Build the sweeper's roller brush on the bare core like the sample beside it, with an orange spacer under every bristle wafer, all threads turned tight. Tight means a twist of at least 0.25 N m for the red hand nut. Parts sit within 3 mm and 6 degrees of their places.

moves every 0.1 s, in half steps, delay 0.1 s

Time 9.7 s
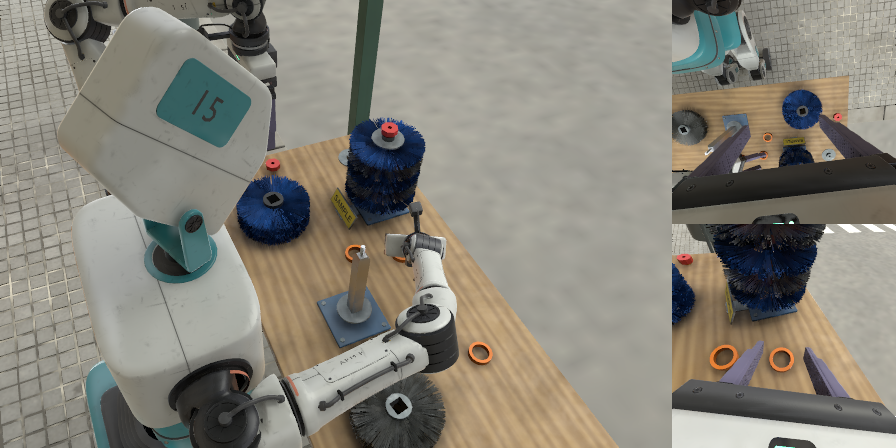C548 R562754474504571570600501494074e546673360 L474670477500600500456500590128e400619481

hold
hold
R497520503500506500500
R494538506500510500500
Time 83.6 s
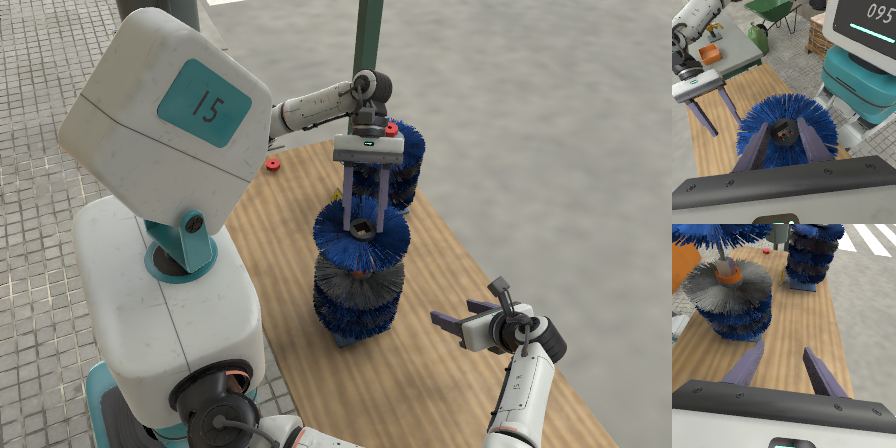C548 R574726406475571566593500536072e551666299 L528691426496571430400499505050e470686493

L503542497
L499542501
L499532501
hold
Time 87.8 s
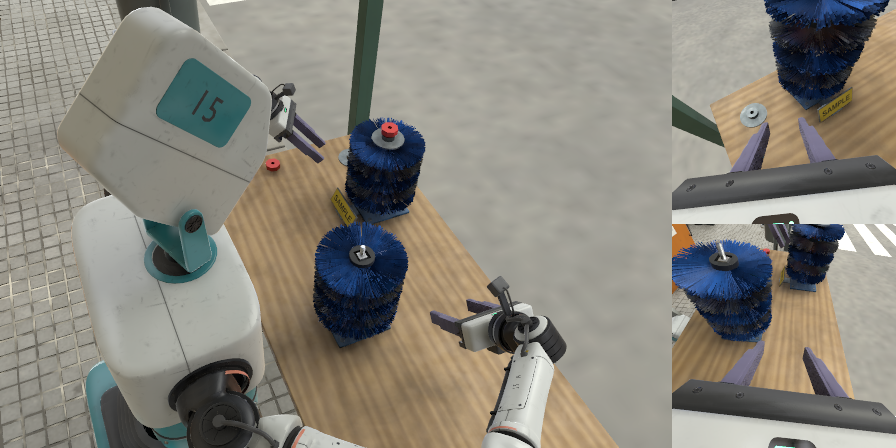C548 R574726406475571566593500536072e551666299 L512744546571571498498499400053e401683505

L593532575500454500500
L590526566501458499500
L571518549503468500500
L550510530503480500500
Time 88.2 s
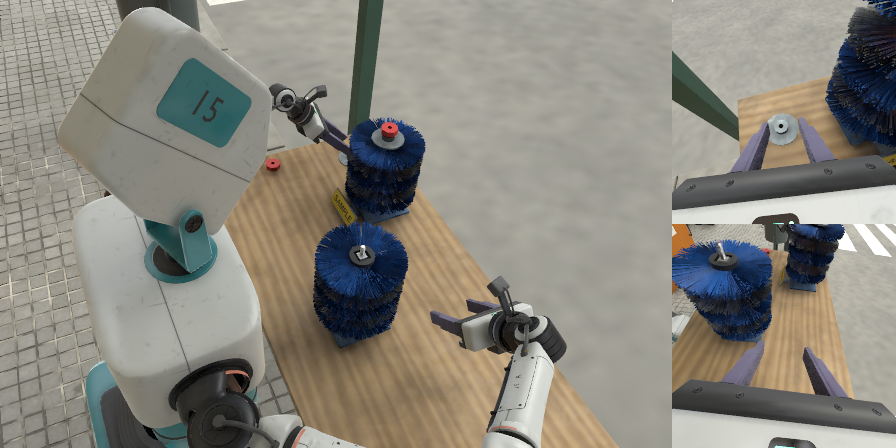C548 R574726406475571566593500536072e551666299 L530751561568571520529499404053e420696506

L528502515501490499500
L511500503
hold
hold
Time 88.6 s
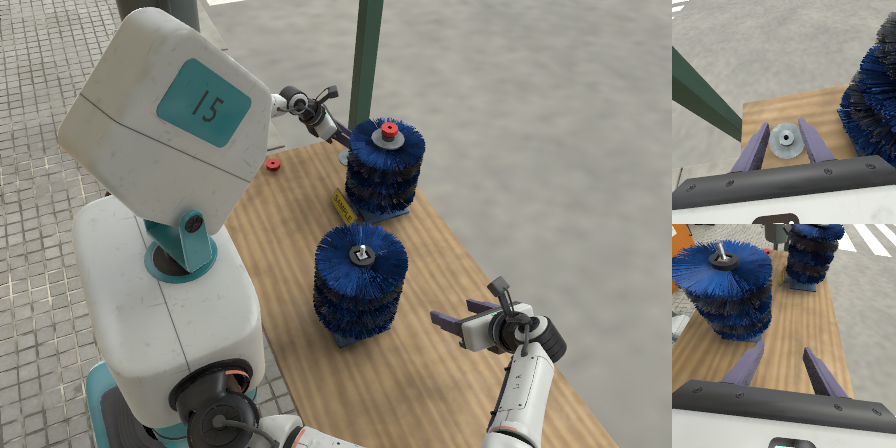C548 R574726406475571566593500536072e551666299 L535752564566570525535500406053e428698505

L500520500
L500540500
L500546500
L500538500
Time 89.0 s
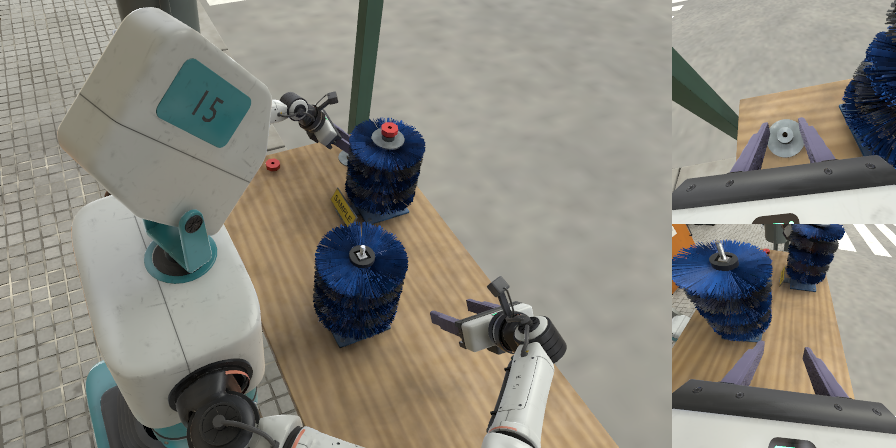C548 R574726406475571566593500536072e551666299 L535757564567570525535500406053e429700504

L499524499
hold
L500500500
L500500500501500501460
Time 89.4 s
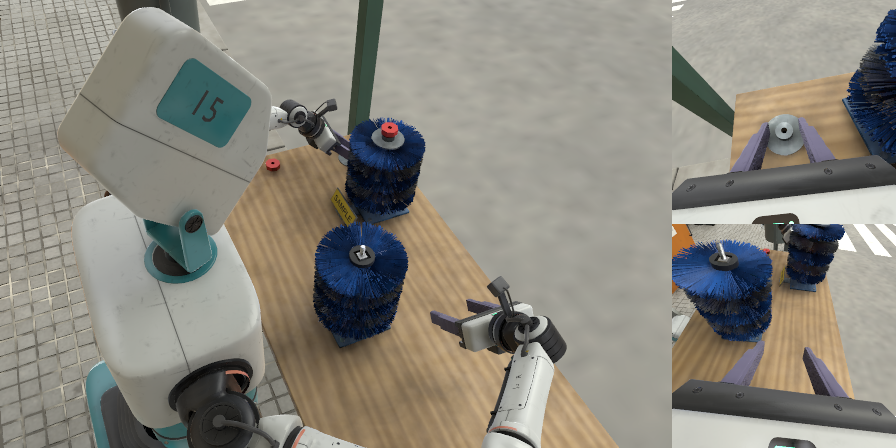C548 R574726406475571566593500536072e551666299 L535762564567570525535500406053e430702504

L500500500501500501460
L500500500500500500460
hold
hold
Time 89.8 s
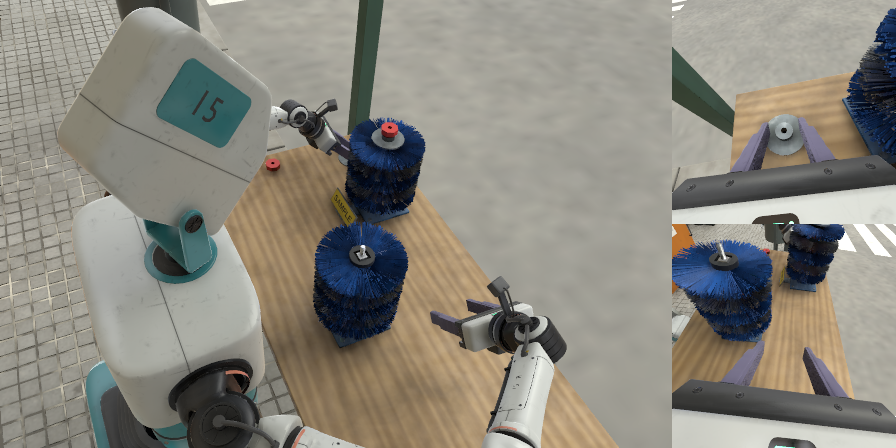C548 R574726406475571566593500536072e551666299 L535762564566570525535500406043e430702504

L500500500499500501468
hold
hold
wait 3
L500480500
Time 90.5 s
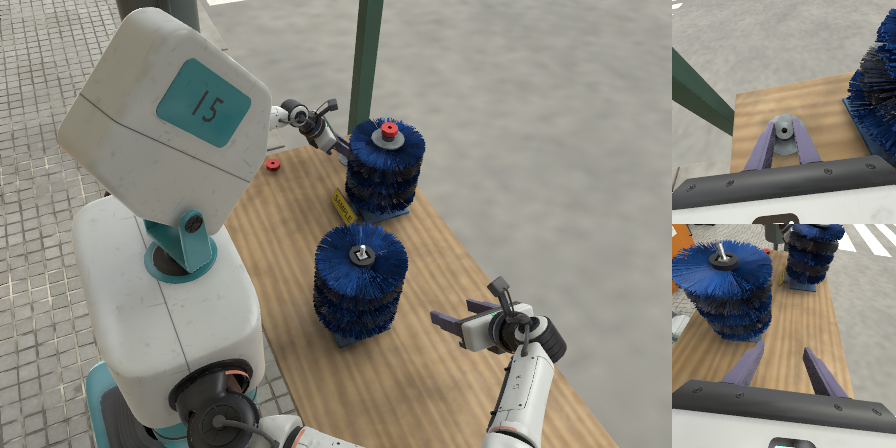C548 R574726406475571566593500536072e551666299 L535762564566571525535500406031e430702504

L497456497
L482430487501504499500
L463418472501510499500
L443416460499516499500
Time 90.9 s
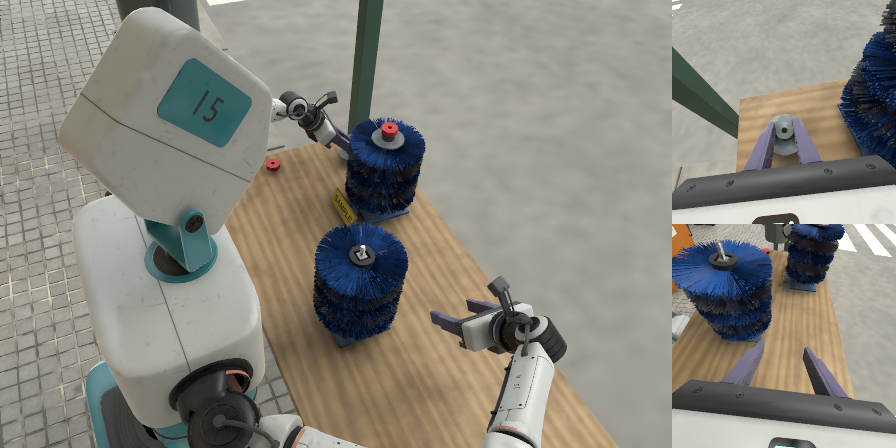C548 R574726406475571566593500536072e551666299 L533753563566571525534501406031e426698505

L432420449499520499500
L425424441500522500500
L422424441500522500500
L422426438497524500500
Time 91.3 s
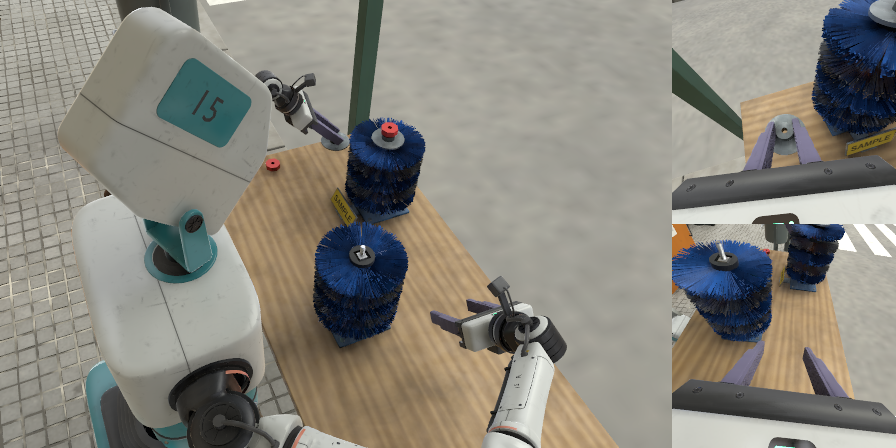C548 R574726406475571566593500536072e551666299 L519736553569571516522501402031e406685506

L427426434497524500500
L440428425500524500500
L454434411500526500500
L470440399500528500500
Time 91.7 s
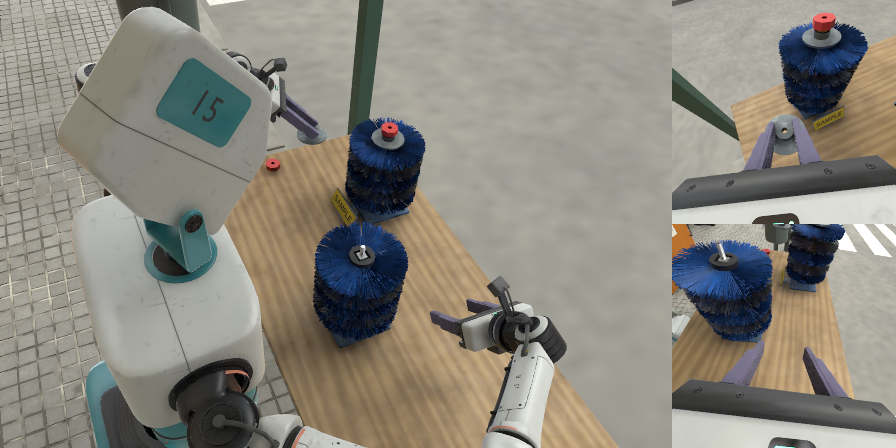C548 R574726406475571566593500536072e551666299 L503720538571571504505500400031e390665500

L487446391499528499500
L502454385497528500500
L514460384500526500500
L523466385500526500500
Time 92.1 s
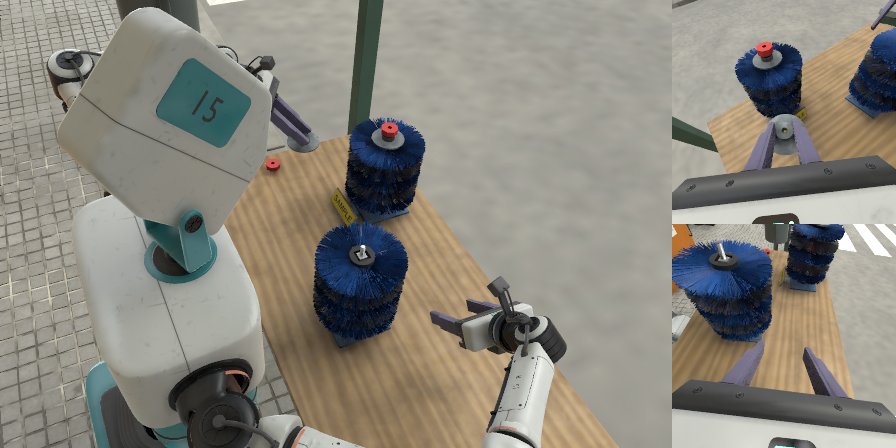C548 R574726406475571566593500536072e551666299 L500709515570571489485500401031e383656494

L529470385499526499500e517526517
L534474385499524499500
L538476386499522499500
L541480387497522500500
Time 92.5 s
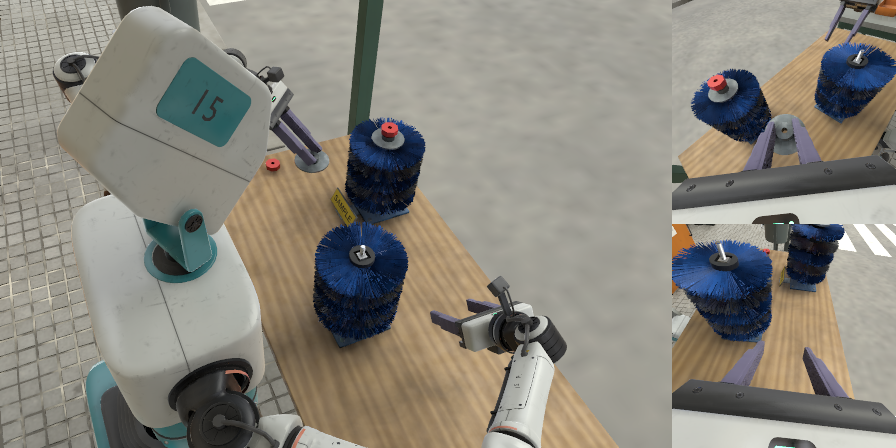C548 R574726406475571566593500536072e551666299 L506702489566571477467501406031e386661498

L544480389499522499500
L545480391499522499500
L545480388499522499500e640582519
L546482385499522499500e636548507
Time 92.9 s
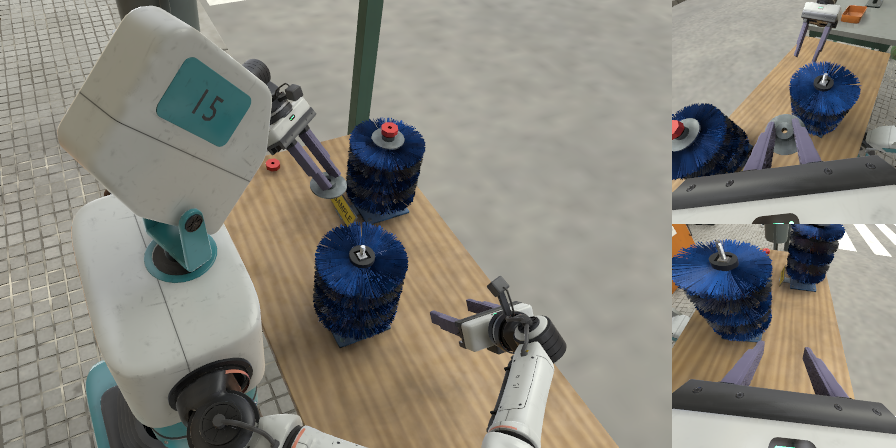C548 R574726406475571566593500536072e551666299 L515698465562571466452500412031e408683507

L544482387499522499500
L543484388499522499500
L540490394500520500500
L531498413500516500500
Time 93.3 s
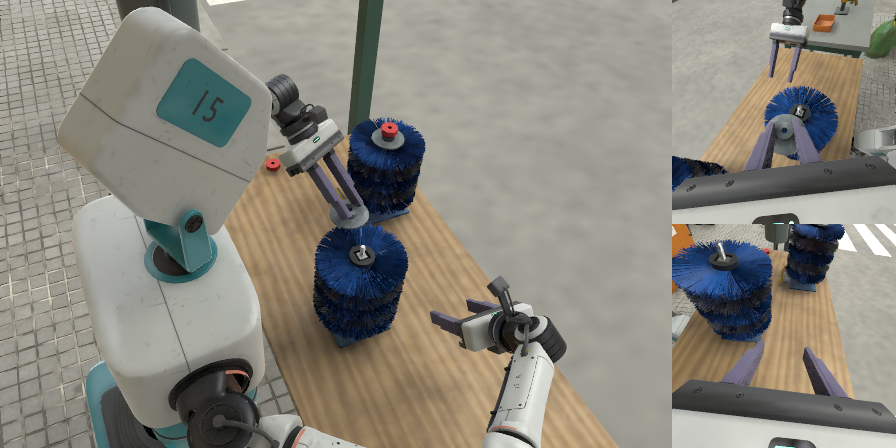C548 R574726406475571566593500536072e551666299 L525695440555571456438500422031e439691506

L523504437499512499500
L512514466
L505518487499502499500
L500512497
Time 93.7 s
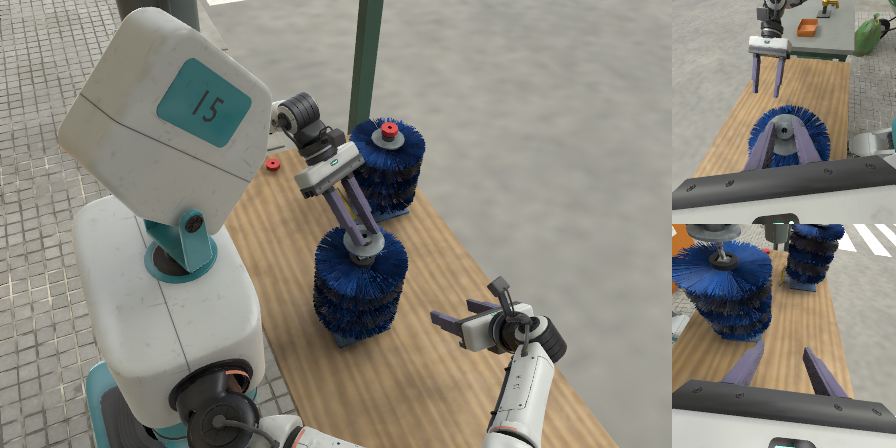C548 R574726406475571566593500536072e551666299 L530696426551571452431500427031e453692501

hold
hold
hold
L499502501
L499506501
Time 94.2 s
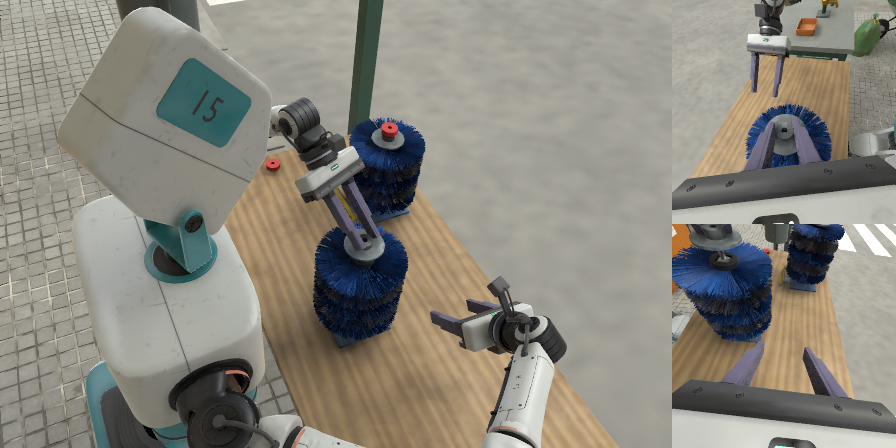C548 R574726406475571566593500536072e551666299 L530698425551571451431500428031e452693501

L500508500
L500510500
L500508500
L500504500
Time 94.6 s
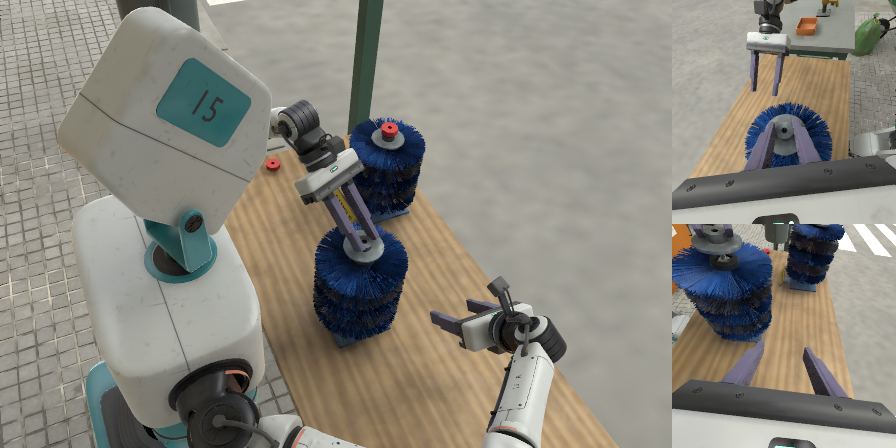C548 R574726406475571566593500536072e551666299 L530699425551571451431500428031e451694501

hold
hold
L500510500
L500520500
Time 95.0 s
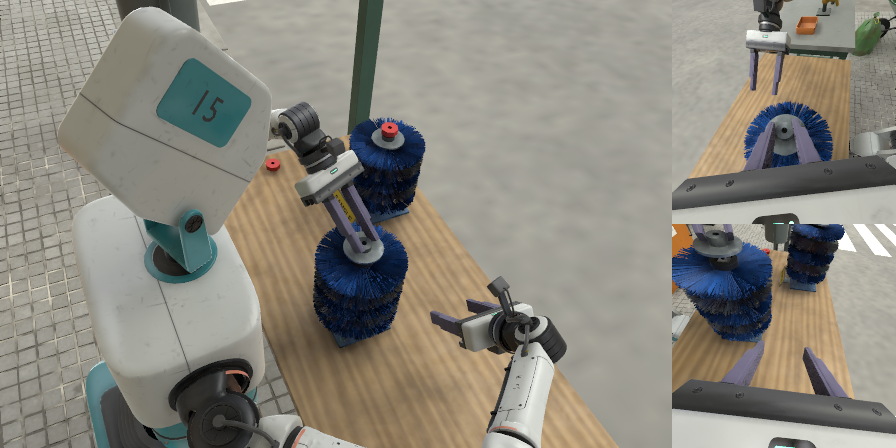C548 R574726406475571566593500536072e551666299 L530700425551571451431500428031e451695501

L500522500
L500520500500502500523
L500514500
hold
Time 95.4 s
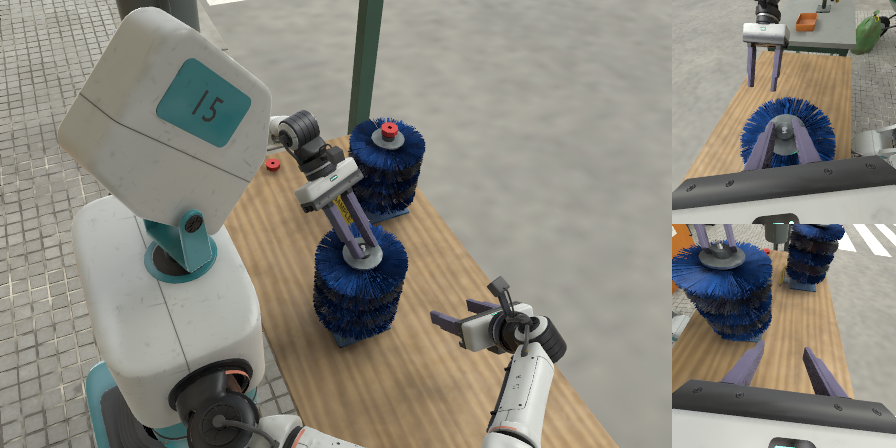C548 R574726406475571566593500536072e551666299 L530705425551571451430500428031e449697501

hold
hold
hold
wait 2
L490484510500500500507
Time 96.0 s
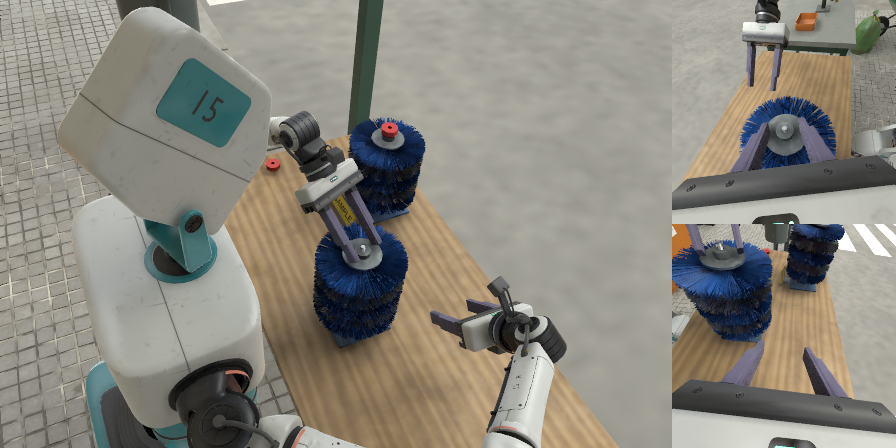C548 R574726406475571566593500536072e551666299 L530705425551571451430500428054e449697501

L477468522
L469466540501496501500
L463472557504492504500
L455492578507486510500
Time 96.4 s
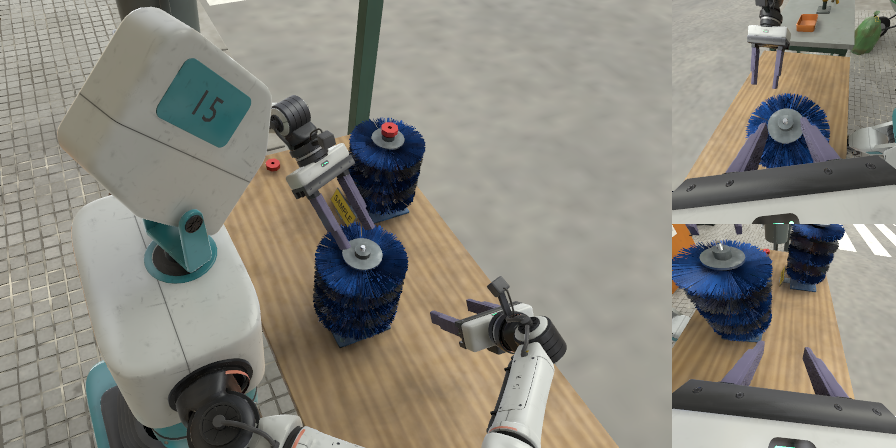C548 R574726406475571566593500536072e551666299 L525699432551572452432500427061e444694504

L452512595510482513500
L455530603512480516500
L456540605512478516500
L459546605511476517500
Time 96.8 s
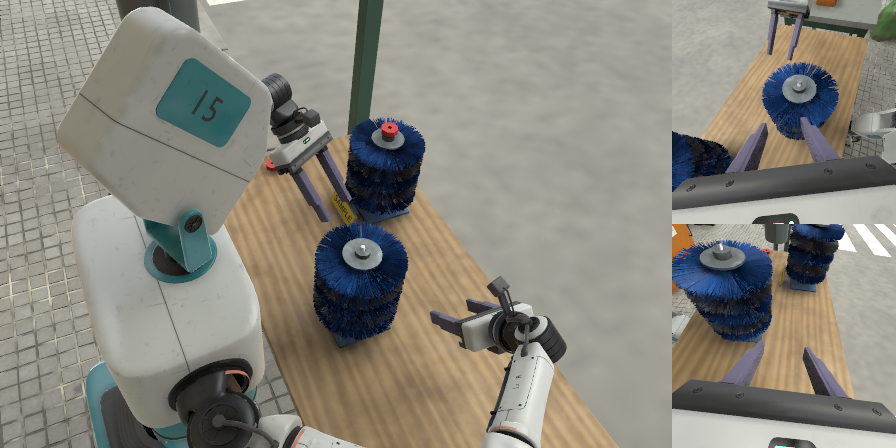C548 R574726406475571566593500536072e551666299 L515703453549580465443500418061e428689508

L458546604509476519500
L459546605511476520500
L459546605511476520500
L458546606509476519500
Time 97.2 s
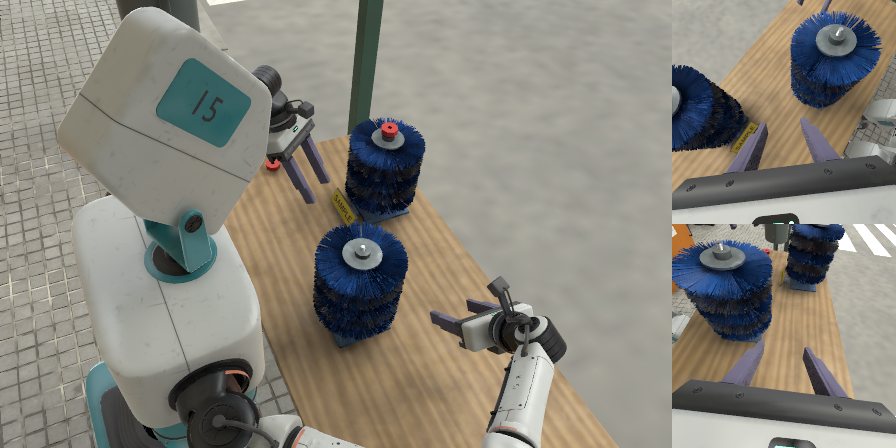C548 R574726406475571566593500536072e551666299 L506713476543588480459499409061e411683507

L458546606508476520500
L456546605508476520500
L456546605507476519500
L458546606505478520500
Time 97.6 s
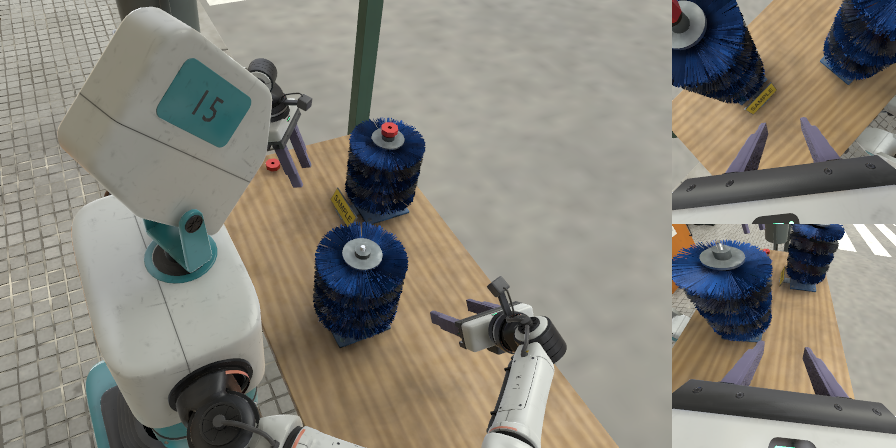C548 R574726406475571566593500536072e551666299 L496723500532594492476500403061e402678505

L458546606504478521500
L459546605504476521500
L459546605505476520500
L458548604502476520500
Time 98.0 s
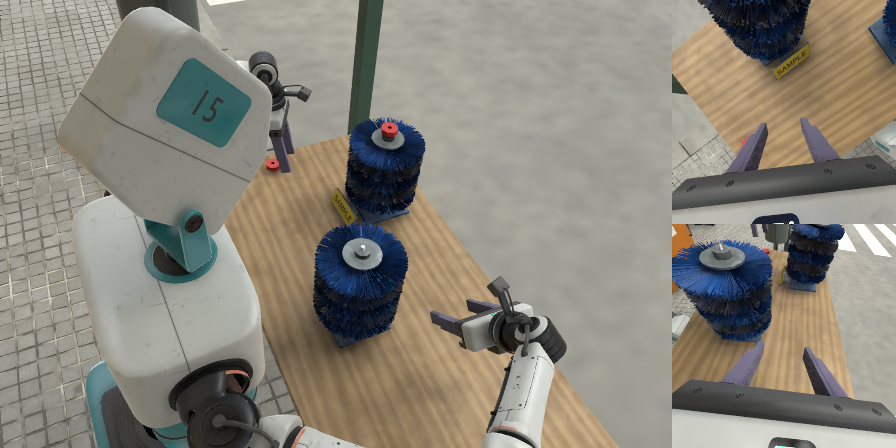C548 R574726406475571566593500536072e551666299 L486733523518598498494499400061e402679505

L459554602502476520500
L464560592501480518500
L470562578501484516500
L480556552501488510500
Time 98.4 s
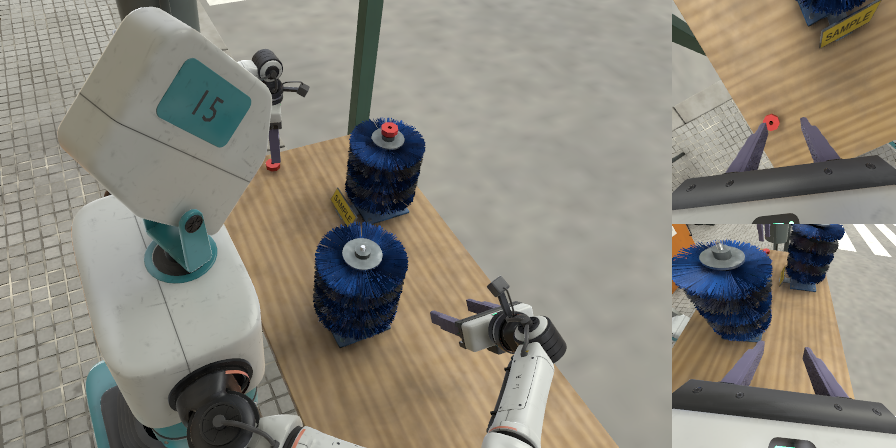C548 R574726406475571566593500536072e551666299 L477746545504600499510499401061e409685507

L492544527503494506500
L500524508
hold
L501500501
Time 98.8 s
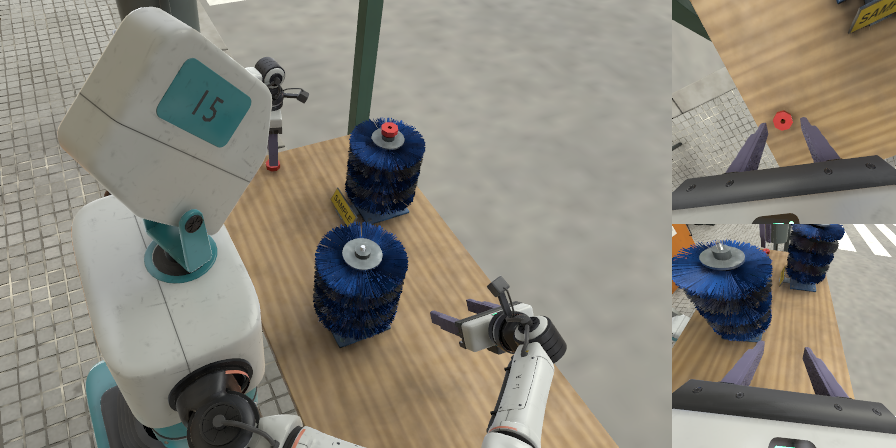C548 R574726406475571566593500536072e551666299 L475754550500600500514500401061e414689507

hold
hold
L501510499500492500500
L500520500500484500500
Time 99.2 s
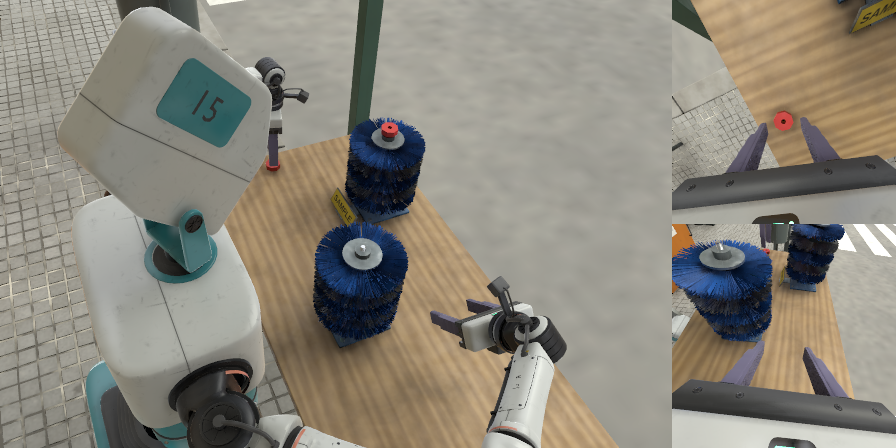C548 R574726406475571566593500536072e551666299 L475754550500600500515500401061e414689507

L500530503500482500500
L500536503500484500500
L501534501500490500500
L500526500
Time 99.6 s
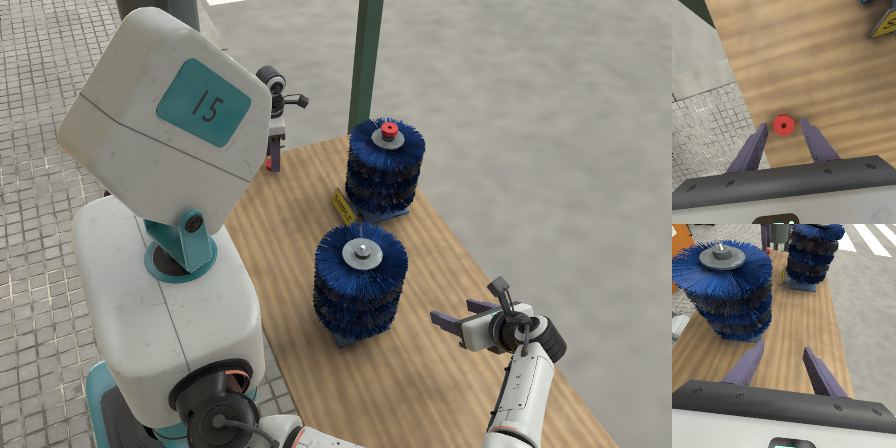C548 R574726406475571566593500536072e551666299 L475761550500600500527500404061e415691506

L500514500
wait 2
L500500500500500500460
L500500500500500500460
L500500500500500500460
hold
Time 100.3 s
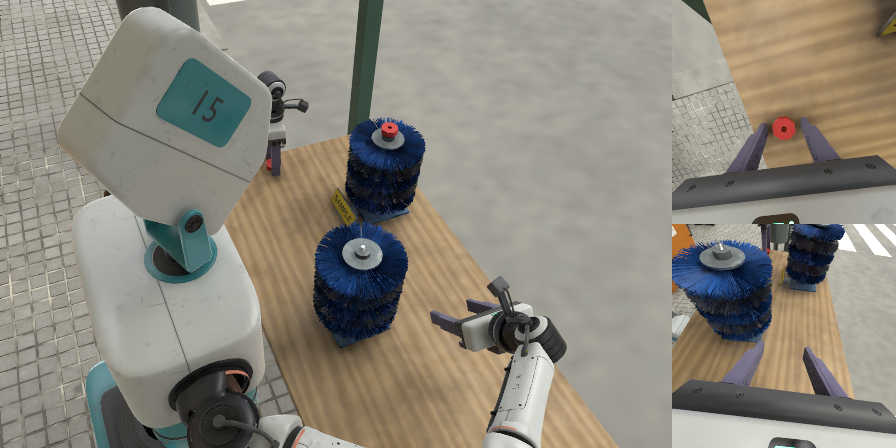C548 R574726406475571566593500536072e551666299 L475764550500600500528500404061e415692506

hold
L500500500500500500460
L500500500500500500490
L500500500500500500490
L500500500500500500490
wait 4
L501480499
